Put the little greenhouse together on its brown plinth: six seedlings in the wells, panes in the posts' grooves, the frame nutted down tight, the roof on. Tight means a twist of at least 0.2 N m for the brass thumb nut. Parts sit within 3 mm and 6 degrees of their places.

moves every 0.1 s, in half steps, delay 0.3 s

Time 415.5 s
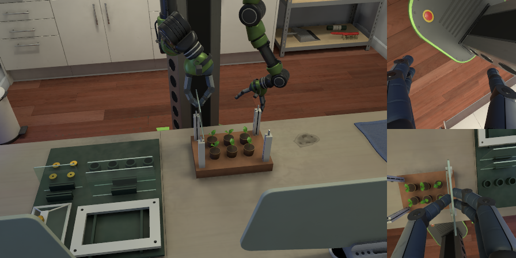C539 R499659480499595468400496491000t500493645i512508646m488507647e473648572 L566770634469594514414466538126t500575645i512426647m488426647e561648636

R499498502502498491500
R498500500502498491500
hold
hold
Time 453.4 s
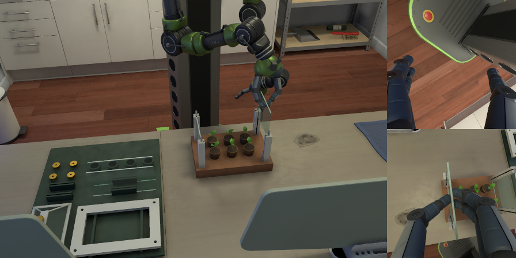C539 R553669487492584446401487495000t500493645i512507646m488507646e478648571 L566770634469594514414466538126t500575645i512426647m488426647e561648636

R499558502
R499552502
R498542500
R498532500
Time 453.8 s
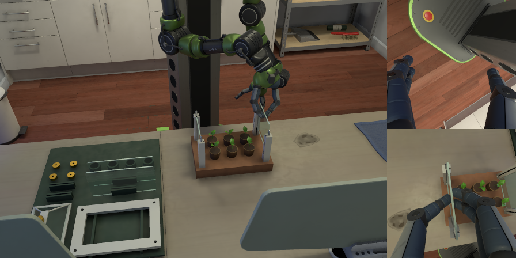C539 R553680487492584446401487495000t500493645i512507646m488507646e476648572 L566770634469594514414466538126t500575645i512426647m488426647e560648636

hold
R499506502
hold
hold
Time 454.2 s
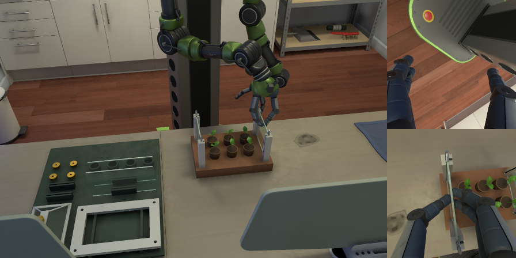C539 R553687487492584446401487495000t500493645i512507646m488507646e476648573 L566770634469594514414466538126t500575645i512426647m488426647e560648636

Rt500506498i500494498m500494498
Rt500500501i500499500m500499500
Rt500499500i500502500m500502500
Rt500498500i500503500m500503500
Rt500496499i500504499m500504499
Rt500493500i500506500m500506500
Ri500505500
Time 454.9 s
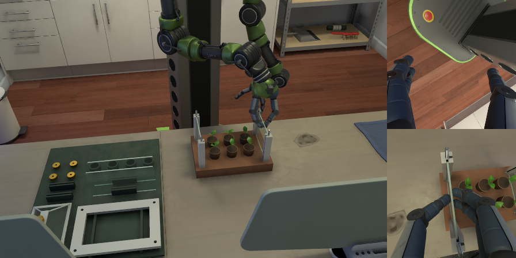C539 R553687487493584446401488495001t500491645i512509647m488508647e476648573 L566770634469594514414466538126t500575645i512426647m488426647e561648636

hold
Rm500502500
hold
hold
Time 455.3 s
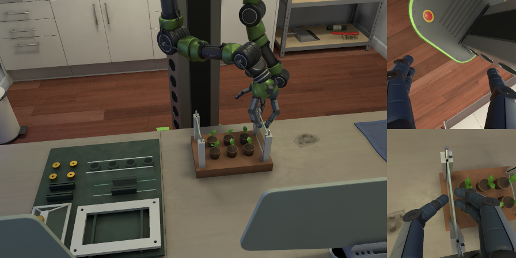C539 R553688487492584446401488495013t500485645i512514646m488514646e476648573 L566770634469594514414466538126t500575645i512426647m488426647e561648636

hold
R498488500
R498468500
R485448499500502500500
R464432496500506500500
R436434493500516500500
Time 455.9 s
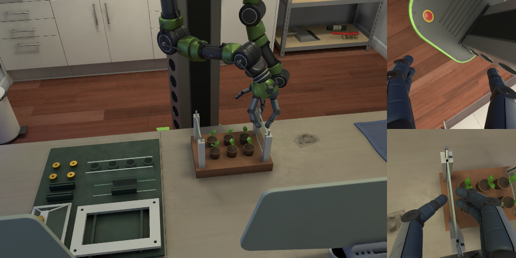C539 R553687487492584446401488495014t500484645i512515646m488515646e476648573 L566770634469594514414466538126t500575645i512426647m488426647e560648636

R408448487502526501500
R387468484504536501500
R378484482506542501500
R376496483506544499500
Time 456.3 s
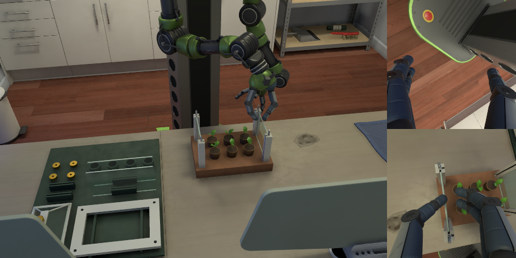C539 R546676486490584446401488500015t500484645i512515646m488515646e474648575 L566770634469594514414466538126t500575645i512426647m488426647e561648636

R380502482504544501500
R384506481504544501500
R390506478504546499500
R391506475504546499500
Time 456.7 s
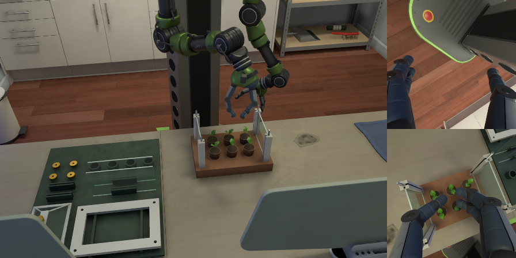C539 R526674483478586453403488523015t500484645i512515646m488515646e470648579 L566770634469594514414466538126t500575645i512426647m488426647e561648636

R394506470504546499500
R395506468506544499500
R399506465506544499500
R400506463504544499500
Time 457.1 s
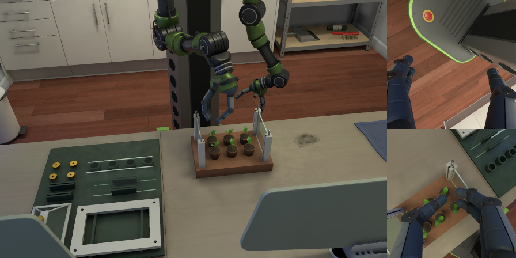C539 R506675479468587463413488547015t500484645i512515646m488515646e470648581 L566770634469594514414466538126t500575645i512426647m488426647e561648636

R401504458503544497500
R400504454503544497500
R402504452503546497500
R403506448503546497500
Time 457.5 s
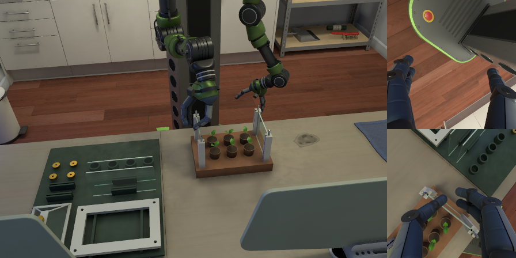C539 R489676473461589476428487568015t500484645i512515646m488515646e472648577 L566770634469594514414466538126t500575645i512426647m488426647e560648636

R404506443503544497500
R403504439501544496500
R402504435501544496500
R401504432501544496500
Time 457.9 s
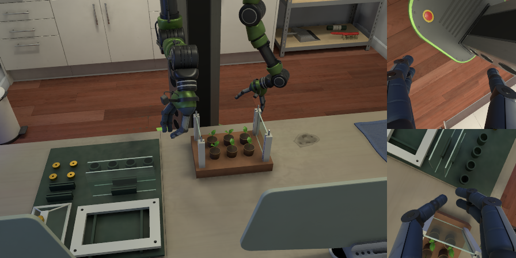C539 R472678464459590489448487584015t500484645i512515646m488515646e474648566 L566770634469594514414466538126t500575645i512426647m488426647e560648636

R398504428501544496500
R398508430501542496500
R404516435499538496500
R421526447500528498500
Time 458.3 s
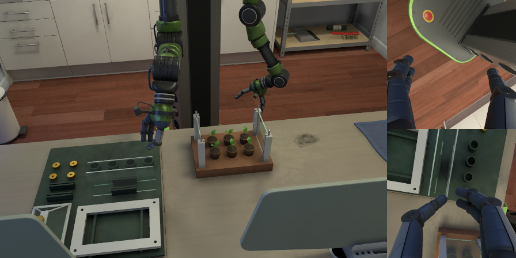C539 R455679453460592501471486595015t500484645i512515646m488515646e472645551 L566770633469594514414466538126t500575645i512426647m488426647e560648636

R446536464500518498500
R471534480
R488522493
R496508499
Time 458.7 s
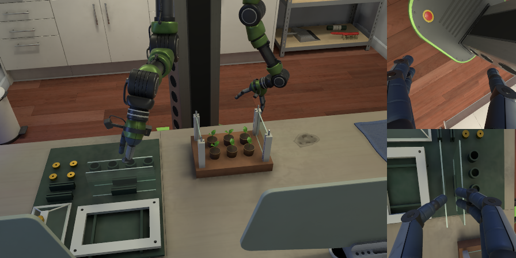C539 R440682442463593510492486599015t500484645i512515646m488515646e468640538 L566770633469594514414466538126t500575645i512426647m488426647e560648636

hold
hold
hold
hold
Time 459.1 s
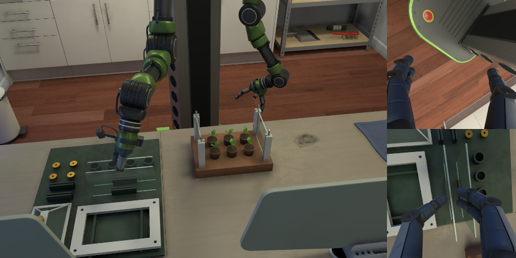C539 R437686440464593511494486599015t500484645i512515646m488515646e468640537 L566770633469594514414466538126t500575645i512426647m488426647e560648636

hold
R503498503
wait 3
R499516502500502500500
R499532502
